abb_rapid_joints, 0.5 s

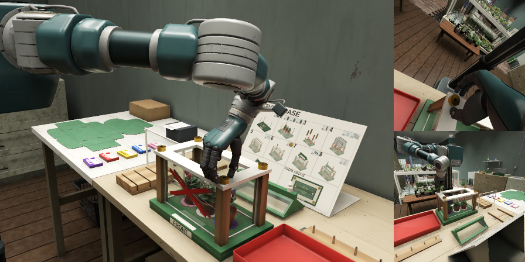R joints 89 61 -108 97 -69 99 40, 396 -301 214, 1 -1 -100, -99 11 -1, 31, tips 15 24 125, 23 70 125, 7 70 126, -10 40 66, -21 39 59. Torso joints 863. Base. Camera -129 -849 565, 60 74 -30, 78 -63 1
MoveAbsJ [89.3,61.4,-108.2,96.7,-69.0,99.4,40.4], vmax, fine, tool0;
g_MoveTo 31.0;
Set_thumb [14.6,23.9,124.6];
Set_index [23.5,69.9,125.0];
Set_middle [6.6,69.8,125.6];
Set_ring [-9.8,40.3,65.8];
Set_little [-21.4,39.0,59.5];
Set_torso [863.4];
Set_base [0.0,0.0,0.0];

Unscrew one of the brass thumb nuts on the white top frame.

MoveAbsJ [84.9,77.7,-103.3,100.0,-56.3,72.5,82.8], vmax, fine, tool0;
g_MoveTo 25.4;
Set_thumb [15.6,28.9,123.6];
Set_index [23.5,68.9,125.0];
Set_middle [6.6,66.8,124.6];
Set_ring [-9.9,40.3,65.7];
Set_little [-21.3,38.7,59.7];
Set_base [0.1,0.0,0.0];
